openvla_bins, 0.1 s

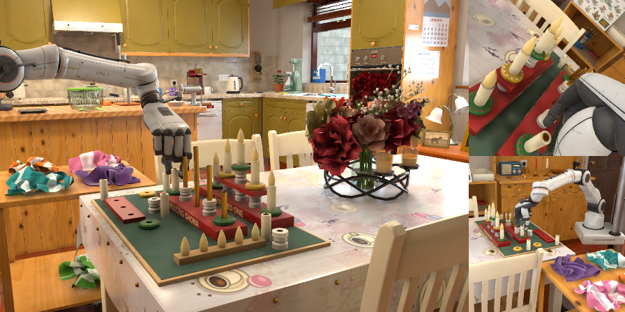R -167 39 1253, 1 99 16, 63 12 -77, 28, tips 22 32 176, 21 101 178, 9 63 101, -14 58 88, -31 56 80. Camera 1136, -1 -98 -18

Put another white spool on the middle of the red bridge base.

128 124 127 128 128 128 53 128 128 128 128 128 128 128 128 129 128 128 129 128 128 128
